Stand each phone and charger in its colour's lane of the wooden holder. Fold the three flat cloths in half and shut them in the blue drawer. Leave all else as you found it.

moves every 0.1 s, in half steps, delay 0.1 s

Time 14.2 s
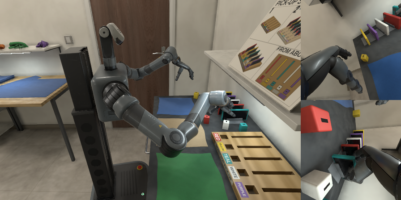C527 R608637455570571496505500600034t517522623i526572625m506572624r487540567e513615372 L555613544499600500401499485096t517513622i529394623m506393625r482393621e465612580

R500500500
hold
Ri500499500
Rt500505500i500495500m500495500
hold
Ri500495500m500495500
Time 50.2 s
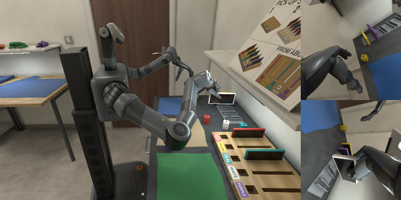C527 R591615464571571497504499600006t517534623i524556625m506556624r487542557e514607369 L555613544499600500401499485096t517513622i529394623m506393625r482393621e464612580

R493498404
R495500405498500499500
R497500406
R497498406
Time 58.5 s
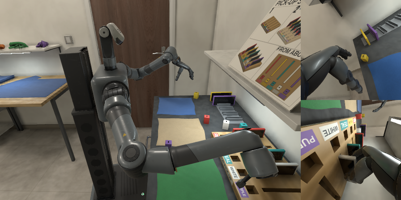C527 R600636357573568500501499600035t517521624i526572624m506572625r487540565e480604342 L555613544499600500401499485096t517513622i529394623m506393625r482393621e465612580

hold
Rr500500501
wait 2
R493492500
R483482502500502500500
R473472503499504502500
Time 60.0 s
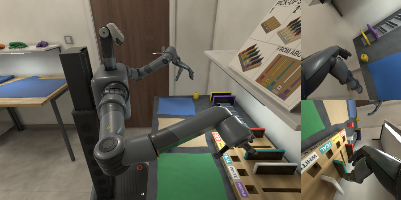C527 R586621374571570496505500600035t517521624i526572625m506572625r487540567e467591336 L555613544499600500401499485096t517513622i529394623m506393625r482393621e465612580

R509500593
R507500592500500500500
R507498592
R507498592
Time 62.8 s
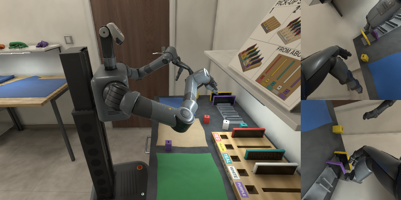C527 R600623502571571496505500600035t517521624i526572625m506572625r487540567e526609403 L555613544499600500401499485096t517513622i529394623m506393625r482393621e464612580

R521520503
R517516498
R513510498
R505506499
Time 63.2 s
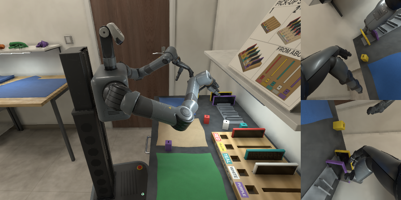C527 R603627502571571496505500600035t517521624i526572625m506572625r487540567e526609405 L555613544499600500401499485096t517513622i529394623m506393625r482393621e464612580

hold
hold
hold
R505506499
R513512498
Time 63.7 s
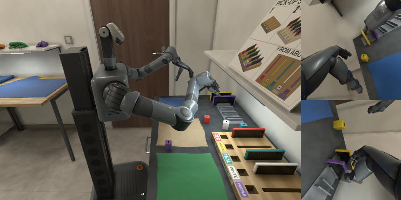C527 R604627502571570496505500600035t517521624i526572625m506572625r487540567e526609405 L555613544499600500401499485096t517513622i529394623m506393625r482393621e464612580

R519518499
R523522500
R524526498
R522524499
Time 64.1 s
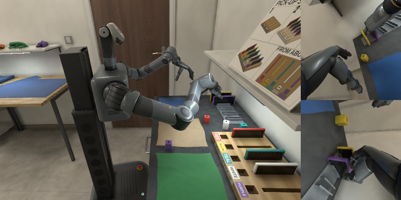C527 R609632502571571496505500600035t517521624i526572625m506572625r487540567e526610407 L555613544499600500401499485096t517513622i529394623m506393625r482393621e464612580

R520520498
R517516498
R514512499
R509508501
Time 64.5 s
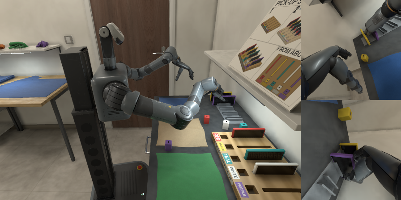C527 R613636501571571496505500600035t517521624i526572625m506572625r487540567e526610409 L555613544499600500401499485096t517513622i529394623m506393625r482393621e464612580

R504504500
hold
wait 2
Rt500506500i500496500m500495500
hold
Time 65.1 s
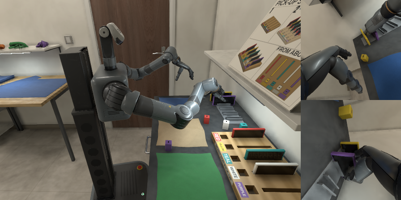C527 R613637502571571496505500600035t517521624i526572625m506572625r487540567e526610409 L555613544499600500401499485096t517513622i529394623m506393625r482393621e464612580

Ri500495500m500495500
Rt500505500i500495500m500495500
Rt500504500i500496500m500495500
Rt500504500i500495500m500495500
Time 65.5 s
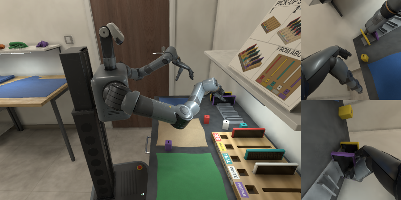C527 R613637501571571496505500600021t517528624i525566625m506565625r487540567e526610409 L555613544499600500401499485096t517513622i529394623m506393625r482393621e464612580

Rt500505500i500495500m500495500
Rt500505500i500495500m500495500
Rt500505500i500495500m500495500
Rt500505500i500495500m500497500
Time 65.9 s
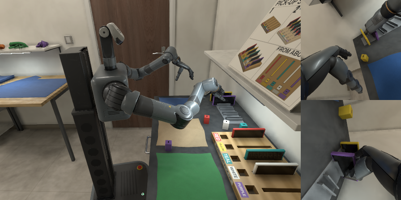C527 R613637501571571496505500600011t517533624i525561625m506560625r487540567e526610409 L555613544499600500401499485096t517513622i529394623m506393625r482393621e464612580

Rt500500499i500495500m500500499
Rt501507498i500497499m500496498
Rt502520493i499492497m500490496r500500498
Rt504532487i499487494m500485493r500500497
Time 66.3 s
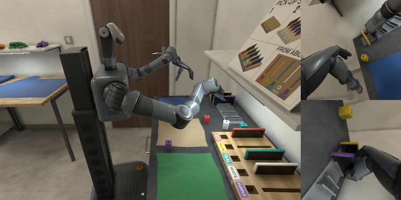C527 R613637501571571496505500600009t517533624i524558625m506558624r487540567e526610409 L555613544499600500401499485096t517513622i529394623m506393625r482393621e464612580

Rt505534484i499484493m500484492
Rm500483491r500500497
Rr500500497
hold
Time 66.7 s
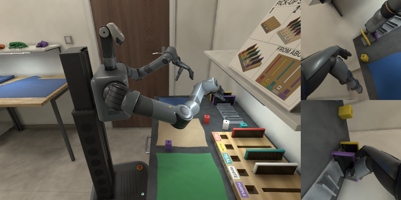C527 R613637501571571496505500600006t517536623i524558625m506558625r487540563e526610409 L555613544499600500401499485096t517513622i529394623m506393625r482393621e464612580

Ri499483493r500500497
R500496500
R498486499
R498474499502498501500r500501497
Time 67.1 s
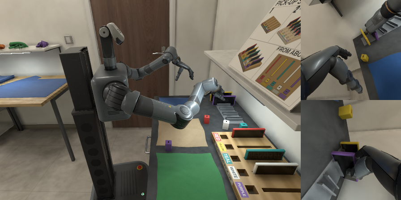C527 R613636501571571496505500600006t517536623i524558625m506558625r487540560e526609409 L555613544499600500401499485096t517513622i529394623m506393625r482393621e464612580

R498462499
R490456494
R476454486
R462456474t504532485r500501499
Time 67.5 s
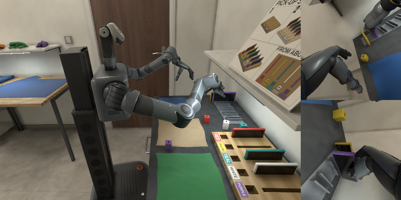C527 R611628500570571497504499600006t517536623i525558625m506558625r487541557e527607406 L555613544499600500401499485096t517513622i529394623m506393625r482393621e464612580

R449458464
R440460456
R435460449
R440466435
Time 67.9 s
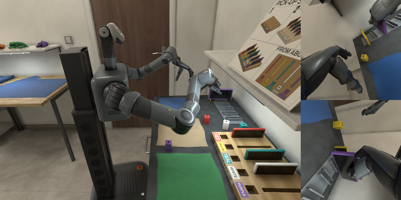C527 R599619491571571498504499600006t517536623i525558625m506558625r486542556e525608393 L555613544499600500401499485096t517513622i529394623m506393625r482393621e464612580

R453474422
R469484410
R483492405497500501500
R493498404
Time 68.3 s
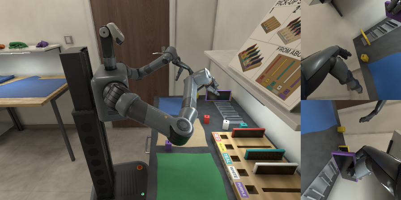C527 R592615473571571498504499600006t517536623i524558625m506558625r486542556e519608376 L555613544499600500401499485096t517513622i529394623m506393625r482393621e464612580

R494500402
R494500402
R495500400
R496500403
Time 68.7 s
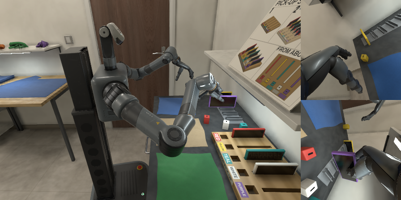C527 R591615452570571497504500600006t517536623i524558625m506558625r486542556e508605360 L555613544499600500401499485096t517513622i529394623m506393625r482393621e464612580

R496500403
R496498403
R495498405500498500500
R495498405
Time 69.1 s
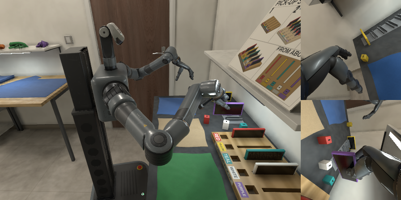C527 R590615431570571498503499600006t517536623i524558625m506558625r486542556e495598347 L555613544499600500401499485096t517513622i529394623m506393625r482393621e464612580

R495500405
R495500405
R496500403
R497498406e452460479
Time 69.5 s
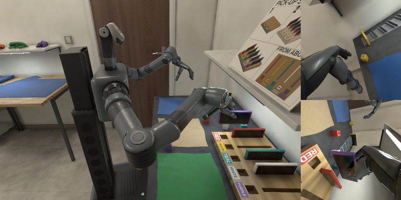C527 R589615411570571499503499600006t517536623i524558625m506558625r486542556e482590340 L555613544499600500401499485096t517513622i529394623m506393625r482393621e464612580

R496498403e454472483 Le500500500
R495498405497500501500
R495500405
R494502402
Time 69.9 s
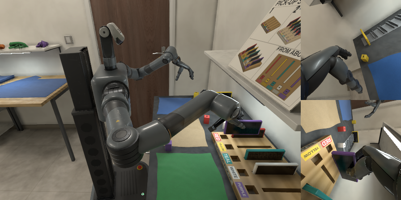C527 R588615390570571498503500600006t517536623i524558625m506558625r486542556e473587337 L554613544499600500401499485096t517513622i529394623m506393625r482393621e464612580

R496500403
R496500403e480524498
R496500403e487516499
R496500403e493514500
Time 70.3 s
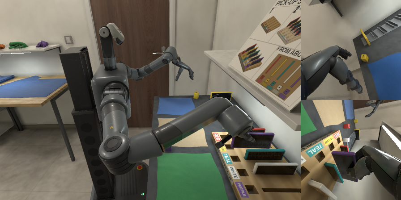C527 R587615369570571498503500600006t517536623i525558625m506558625r486542556e469593336 L555613544499600500401499485096t517513622i529394623m506393625r482393621e464612580

R496500407e497510501
R496500410e502506501
R496498415e506502501
R502504425
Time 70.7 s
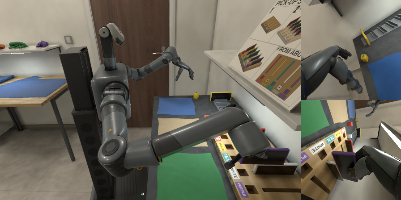C527 R586615350570571498502500600006t517536623i525558625m506558625r486542556e469594337 L555613544499600500401499485096t517513622i529394623m506393625r482393621e465612580

R515514437
R532522456
R544528477
R543528493
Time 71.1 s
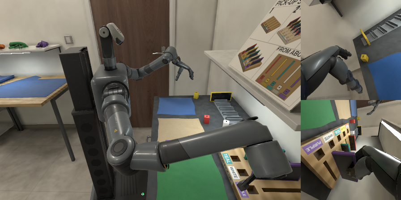C527 R592620340570572499502500600006t517536623i524558625m506558625r486542556e477596339 L555613544499600501401500485096t517513622i529394623m506393625r482393621e465612580

R540526498i499482492r500501500
R535522499
R531518499
R523518500
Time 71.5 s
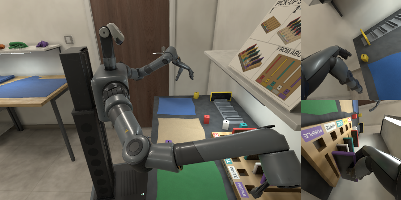C527 R600625339570572498502500600006t517536623i524558625m506558625r486543556e486598343 L555613544499600501401499485096t517513622i529394623m506393625r482393621e464612580

R516518500
R509516501
R503512499
R500506500
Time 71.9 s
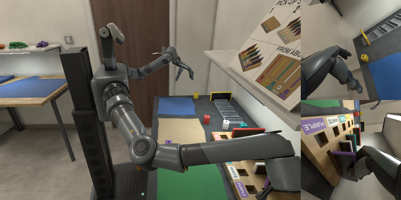C527 R603629339570571498502500600006t517536623i524558625m506558625r486543556e489600344 L555613544499600500401499485096t517513622i529394623m506393625r482393621e464612580

hold
hold
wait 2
R498498499501498498500
R497500498
